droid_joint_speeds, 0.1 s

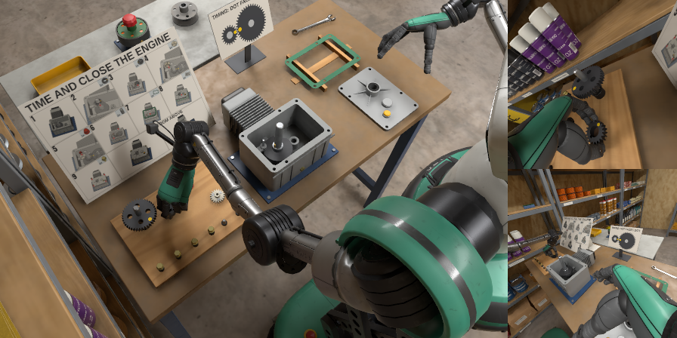R joints 0 38 23 103 93 -95 -4, 370 -306 1128, -30 64 -71, 91 42 0, 96, tips 15 -12 123, 21 106 124, 4 106 125, -13 107 122, -28 104 102. L joints 39 7 -15 49 -17 -105 118, 510 320 908, 0 0 -100, 42 -91 0, 39, tips 15 -18 125, 24 -71 126, 6 -72 126, -10 -40 66, -21 -39 60. Torso joints 436. Base. Camera 5 471 1926, 39 -32 -87, -63 -78 0

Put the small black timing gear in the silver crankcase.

[-0.01, 0.00, 0.00, 0.01, 0.00, 0.00, 0.00, 0.00, 0.000, 0.000, 0.000, 0.000, 0.000, 0.000, 0.000, 0.000, 0.000, 0.000, 0.000, 0.000, 0.000, 0.000, 0.000, -0.02, 0.01, 0.00, 0.06, 0.00, -0.04, -0.02, 0.78, 0.000, -0.077, -0.029, -0.009, 0.034, -0.009, 0.000, 0.043, -0.009, 0.000, 0.000, -0.010, 0.000, 0.000, -0.020, 0.000, 0.000, 0.000, 0.00]
